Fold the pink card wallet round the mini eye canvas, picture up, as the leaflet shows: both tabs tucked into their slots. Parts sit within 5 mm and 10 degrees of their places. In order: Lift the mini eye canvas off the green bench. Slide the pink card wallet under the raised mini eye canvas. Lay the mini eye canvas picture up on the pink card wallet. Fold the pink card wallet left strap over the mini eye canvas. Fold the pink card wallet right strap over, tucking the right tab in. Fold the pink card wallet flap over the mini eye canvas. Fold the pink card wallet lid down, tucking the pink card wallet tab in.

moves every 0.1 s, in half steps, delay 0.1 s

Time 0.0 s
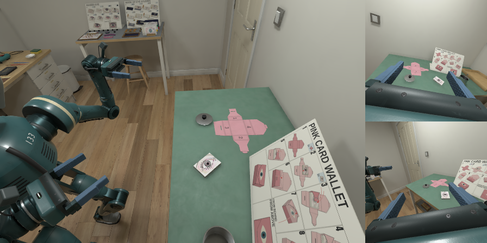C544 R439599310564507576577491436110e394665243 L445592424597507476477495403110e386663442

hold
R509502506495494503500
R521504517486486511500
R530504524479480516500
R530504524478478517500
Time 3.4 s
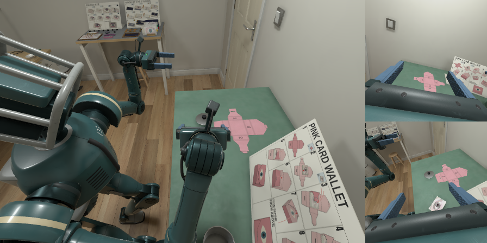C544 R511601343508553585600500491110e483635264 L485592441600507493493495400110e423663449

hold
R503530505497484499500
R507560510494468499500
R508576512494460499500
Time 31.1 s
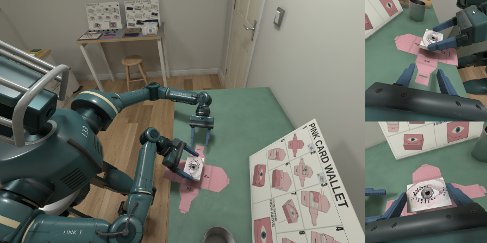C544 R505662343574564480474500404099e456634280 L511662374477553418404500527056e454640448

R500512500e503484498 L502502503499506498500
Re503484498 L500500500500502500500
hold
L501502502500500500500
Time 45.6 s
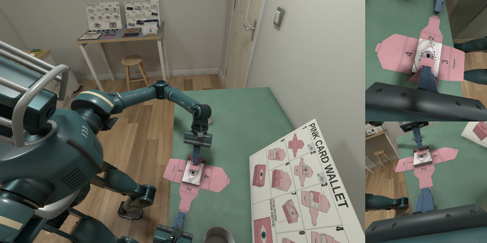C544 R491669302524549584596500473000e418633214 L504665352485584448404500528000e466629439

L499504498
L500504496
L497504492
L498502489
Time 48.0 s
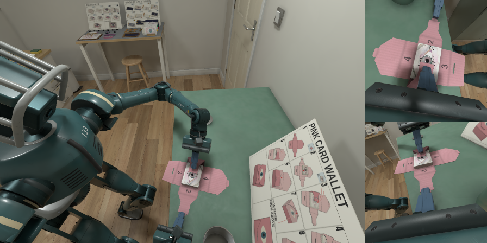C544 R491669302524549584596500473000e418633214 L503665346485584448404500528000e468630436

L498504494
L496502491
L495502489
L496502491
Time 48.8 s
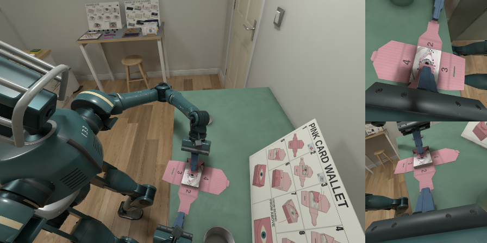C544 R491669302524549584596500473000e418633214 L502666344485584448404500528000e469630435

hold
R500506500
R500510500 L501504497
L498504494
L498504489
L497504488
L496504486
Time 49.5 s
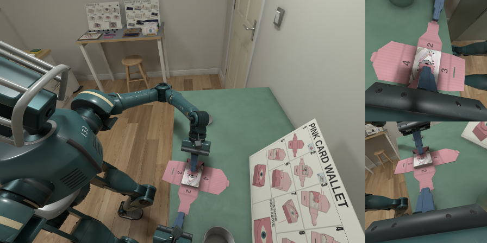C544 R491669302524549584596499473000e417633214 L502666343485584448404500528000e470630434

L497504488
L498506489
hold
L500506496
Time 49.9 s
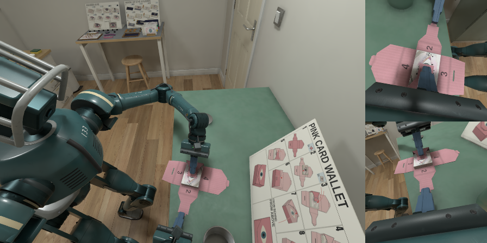C544 R491669302524549584596499473000e417633214 L501666341485584448404500528000e470630433

hold
hold
hold
L503484508
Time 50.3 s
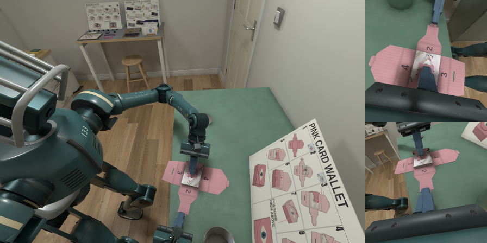C544 R491669302524549584596499473000e417633214 L501666340485584448404500528000e470630432

L509464521
L514456541
L518462557
L520474568
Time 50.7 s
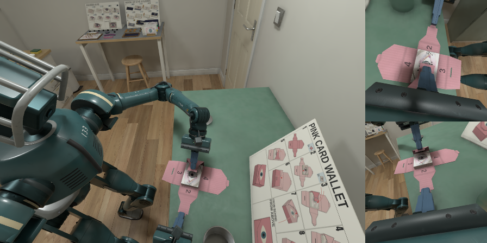C544 R491669302524549584596500473000e417633214 L503659347485584448404500528000e468627437

L521492570
L519514559e478494529
L514530543
L508524523
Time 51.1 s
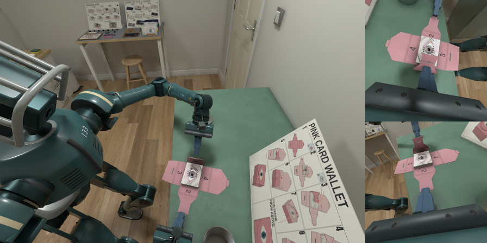C544 R491669302524549584596500473000e417633214 L507659360485584448404500528000e464626443

hold
hold
L500502500
hold
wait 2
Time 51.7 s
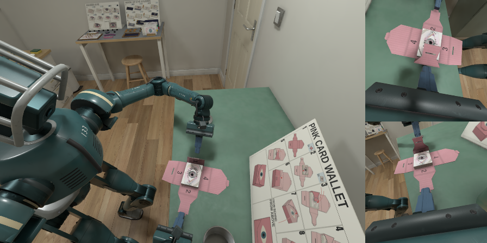C544 R491669302524549584596500473000e417633214 L507661362485584448404500528000e463626443

L493500478500498500500
L486502459
L486508457
L491512468
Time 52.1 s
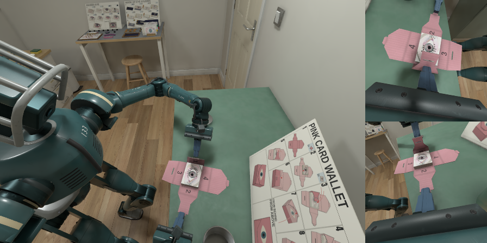C544 R491669302524549584596500473000e417633214 L505662355485584448404500527000e465627441

L493510478
L496506483
L497504485
L496506486
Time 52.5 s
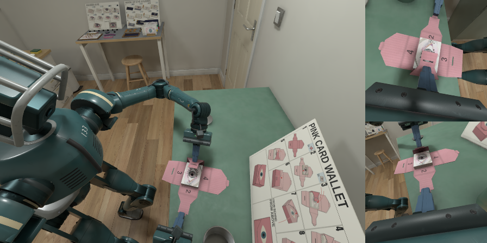C544 R491669302524549584596500473000e417633214 L504663352485584448404500527000e466628439

L497504488
L498504489
L500504493
L501506497
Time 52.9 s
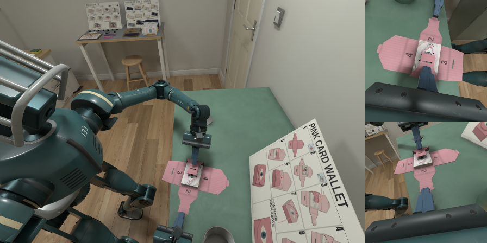C544 R491669302524549584596500473000e417633214 L503664350485584448404500527000e467629438

L500506500
L500506500
L500508500
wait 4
R499506498 L500508500498500501500
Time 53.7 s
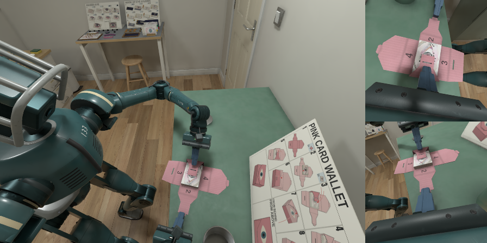C544 R491669302524549584596499473000e417633214 L503664350486584447404501527000e467629438

R498502497497498502500 L501508502495500503500
R500502500 L501510502495500503500
R502500506 L501512502495498503500
R505494511
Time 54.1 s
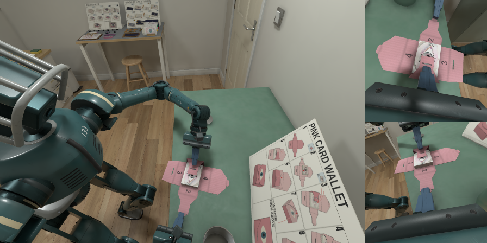C544 R491669302523550584597500474000e418632214 L503664350484581444404500527000e466630439

R504488509
R501496502
R497510492
R500510496
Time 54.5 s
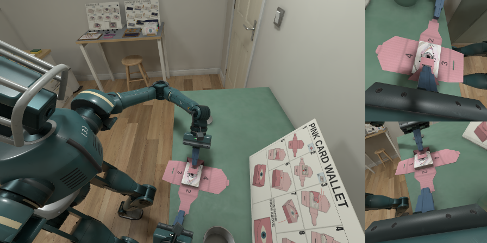C544 R491669303523550583597500474000e418632214 L503664350484581443404500526000e466630439

R503502508
R504496514
R504494514
R503494515
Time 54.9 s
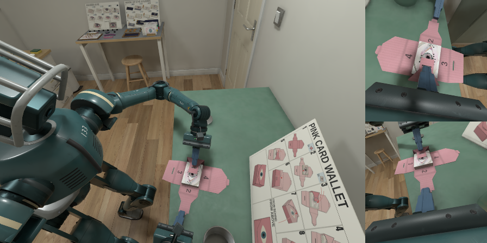C544 R492668304523550583596500474000e419632214 L503665350485581443404500526000e466630439

R504494517
R505498518
R504498521501500502540
R504490517498500501540
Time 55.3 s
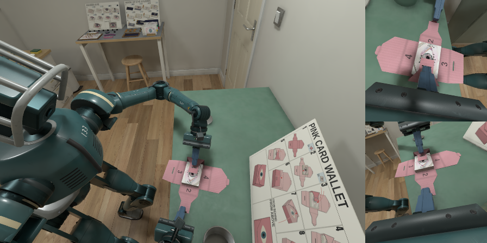C544 R493667308522550584597500474000e422632216 L503665350484581443404500526000e466630439

R505482511494500502540
R505484508494500502540
R503494508498500501538
hold
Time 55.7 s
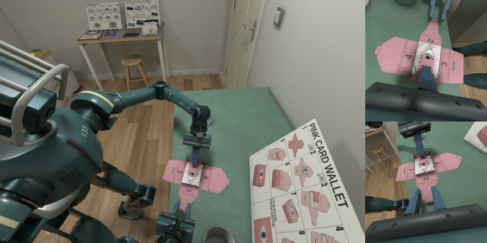C544 R493664310522553582597500474036e424629217 L503665350484581443404500526000e466630439

R500504500
hold
hold
hold
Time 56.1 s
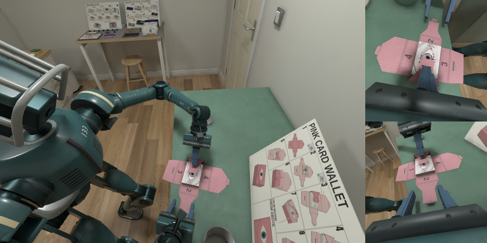C544 R493665310522553582596500474056e424629217 L503665350484581443404500526000e466630439

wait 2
L499502498500502500540
L499498498498500501540
L500494500491500504540
L501490502482498505540
L502490499476498506540
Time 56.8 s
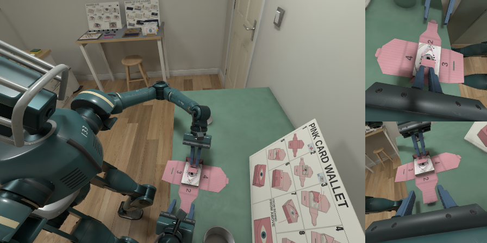C544 R493665310522553582596501474056e424629217 L503664350483578440404500527021e464631440

L499494498471500507540
L500498496469500508540
L500500496472500508540
L500502496480500506540
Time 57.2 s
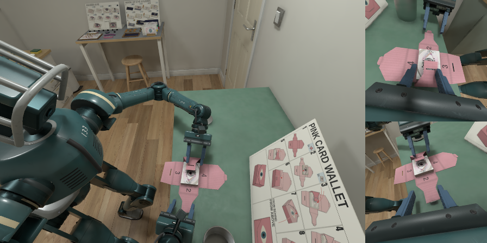C544 R493665310522553582596500474056e424629217 L503663349480563425403500526057e461635443

L500506500488500503500
L500508500
L500506500
L499504498
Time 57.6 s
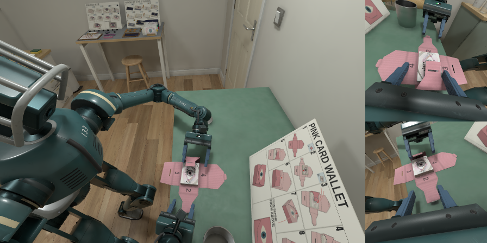C544 R493665310522553582596500474056e424629217 L503663349478556420403500526092e460637443

hold
hold
hold
hold
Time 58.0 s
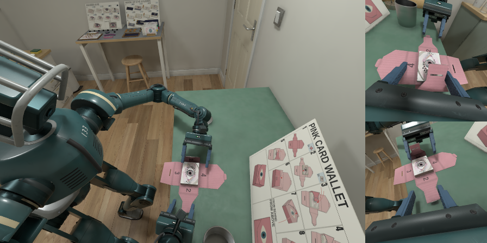C544 R493665310522553582596501474056e424629217 L503664349478556420403500526092e460637443

R508512502499502498500 L498500501
R514522503499506498500
R511524502 L496500500
R503520501500502500478 L492500503
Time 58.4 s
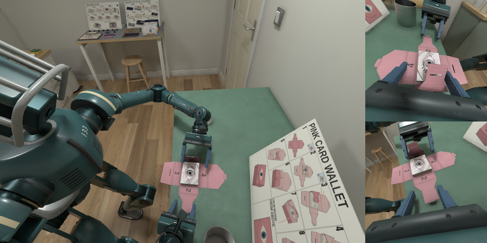C544 R495668310524553581596500471056e425630218 L503664349478556420403500526092e460637444

R498512501 L491500504
R496504500 L489500502
R489504502498498501500 L489500502
R487504501498496501500 L491502504
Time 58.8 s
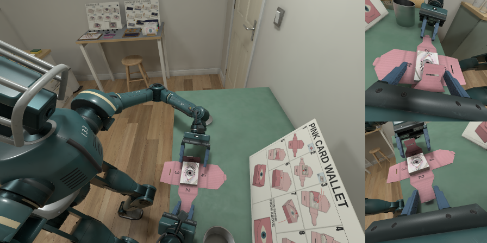C544 R495669310525553581596499471037e424631218 L501664349478556420403500526092e458637445

R483504504 L494504502
R483504504500496500500 L497508499
R485504503 L500520500
R488504503 L500528500
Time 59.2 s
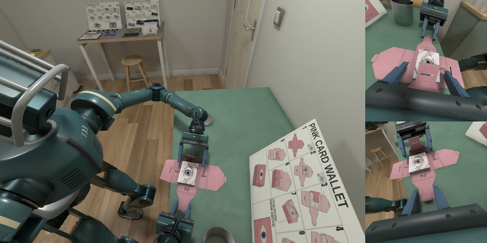C544 R492669311523553582596499473037e423631217 L500665349478556420403500526092e458638446

L500526500
L500518500
hold
L500508500
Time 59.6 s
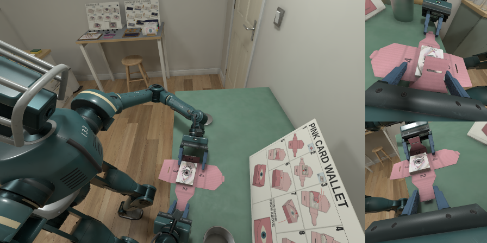C544 R491669311523553582596499473037e423631217 L500669350478556420403500526092e457639445

hold
hold
L496502498500494500500
L492496495500490500500
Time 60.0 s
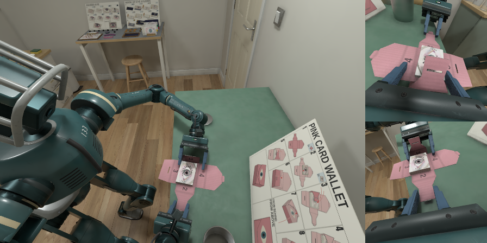C544 R491669311523553582596499473037e423631217 L499669349480555419403499523092e457639446

L490496492
L491496494
L495498496
hold
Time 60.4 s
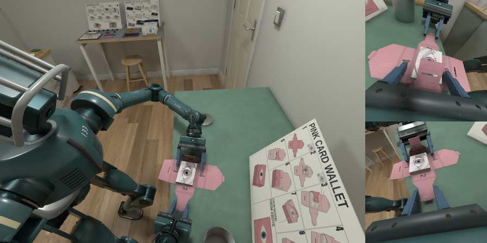C544 R491669311523553582596499473037e423631217 L498669348482556419402500522092e456638447

hold
L499500498499500498476
hold
L500500500
hold
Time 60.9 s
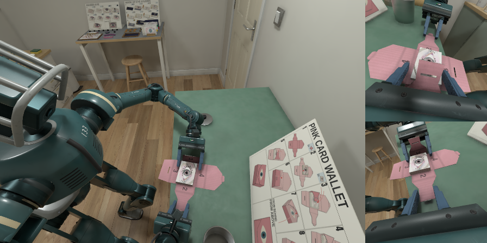C544 R491669311523553582596499473037e423631217 L497669348482555419402500522074e456638447

hold
hold
L501500502
L502500506
L503500508
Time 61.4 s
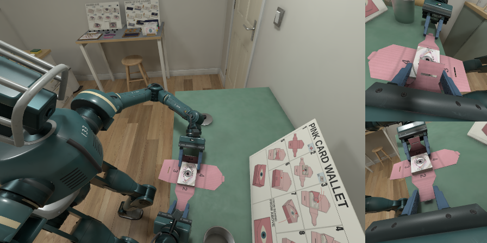C544 R491669311523553582596499473037e423631217 L498669348482555419402501522070e455638447

L502500506
L500500504501500502516
hold
L500500500
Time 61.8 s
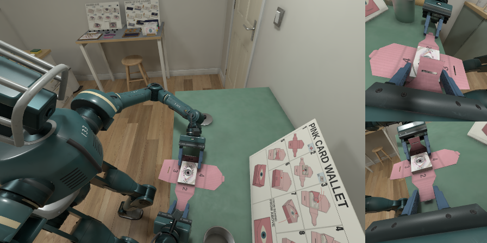C544 R491669311523553582596499473037e423631217 L498669349482556419402500522084e455638448

hold
L500504500
L500508500
L500510500
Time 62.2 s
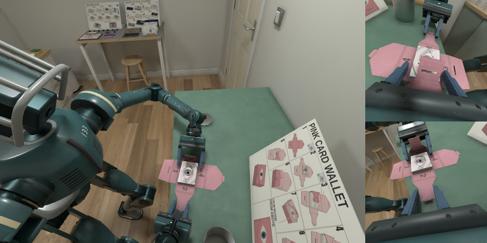C544 R491669311523553582596499473037e423631217 L498669349482556419402500522086e455638447

L500508500
hold
L500508500
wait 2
R498496501484498505500e519462504 L500512500e499494503
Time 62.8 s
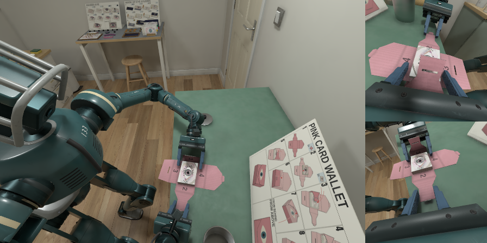C544 R491669311523553582596499473037e423631217 L498669349482555419402500522086e455639447

R499488503469498508500 L500514500
R502482503462500508500
R503486505462500508500
R504486507462500508500
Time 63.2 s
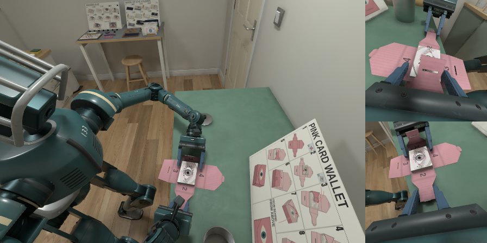C544 R491666312519573566597499474037e431617221 L498669349482555418402500522086e455638448

R504486507462500508500
R505486508462500508500
R504488509464500507500
R505490511464500507500
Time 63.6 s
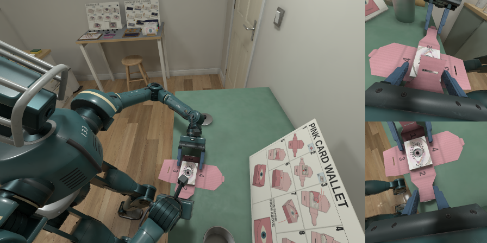C544 R491663313514589543597497475037e439605230 L498669349482555418402500522086e455638447

R506488513464500507500
R505490516465500508500
R505490516465500508500
R505492516465500508500
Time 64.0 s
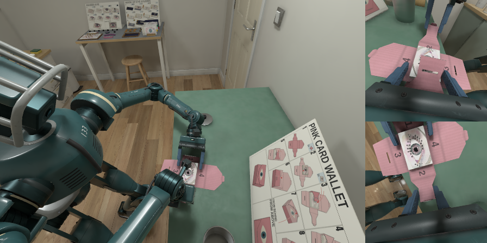C544 R492661316508598518597496475037e447596244 L498669349482555418402500522086e455638447

R505494516465500508500
R505494516464500507500e524474585
R506494517464500507500e520476590
R506496517465498508500
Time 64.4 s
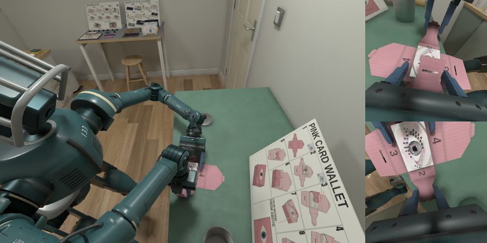C544 R493659319503600491597495476037e452590262 L498669349482555418402500522086e455638448

R505498516465498508500
R504498514471500507500
R502498511479500504519
R502502506487500501500
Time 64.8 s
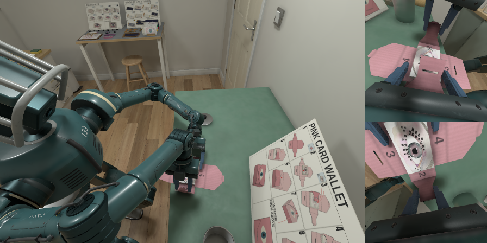C544 R493659322497595469597495478042e454590278 L498669349482555418402500522086e455638448

R501502502497500499500
R500504493515500497500
R497504485530498495500
R495504482537498495500
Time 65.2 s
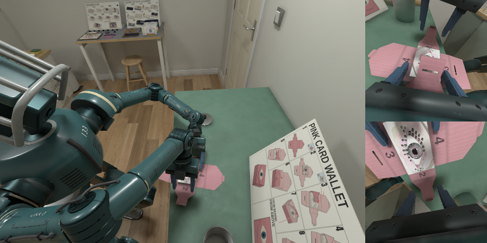C544 R493659320500597477597495478056e453590272 L498669349482555418402500522086e455638448

R495502482537498495500
R496502483537498495500
R496502483537500495500
R497504485537500495500
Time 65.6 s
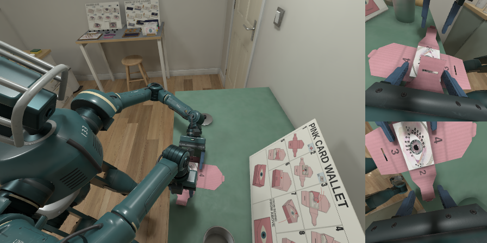C544 R492659316504600505598497478056e449593252 L498669349482555418402500522086e455638448

R497504485537498495500
R497506485534498494500
R497506485534500494500
R497510488536500493500
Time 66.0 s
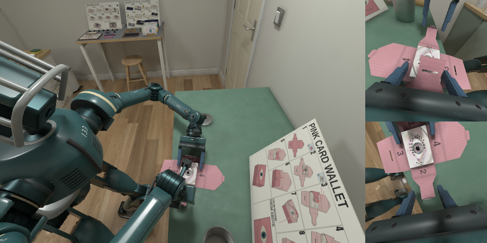C544 R491660313508595531598499478056e443600236 L498669349482555418402500522086e455638448

R498512489537498495500e462542441
R498512489537498495500
R498514489536500493500
R498516489536500493500
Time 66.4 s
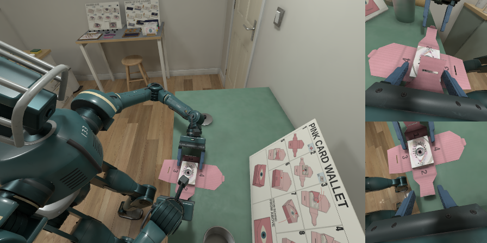C544 R491663311512582556598500479056e435610224 L498669349482555418402500522086e455638448

R498516489536500493500
R498516489535500492500
R498516489537500491500
R500514488536500493500
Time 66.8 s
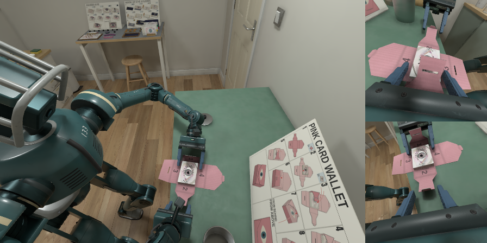C544 R490666308517564575598499479056e426623217 L498669349482555418402500522086e455638448

R500514488534500494460
R500510493521500496460
R501506497508500497460
R501502502502500499460
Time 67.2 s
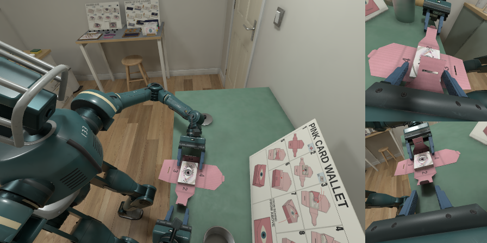C544 R490668306519550585598500479036e420632215 L498669349482555418402500522086e455638448

R501502502500500500464
hold
hold
hold
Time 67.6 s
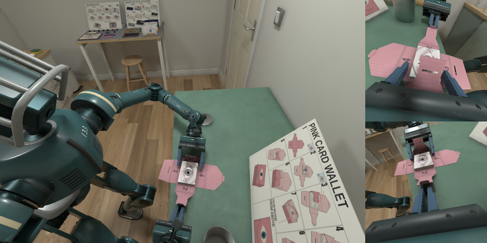C544 R490668307519550585598499479000e420632215 L498669349482555418402500522086e455638448

hold
R506500513 L499516503
R509498525498500501500 L499518503
R510492530
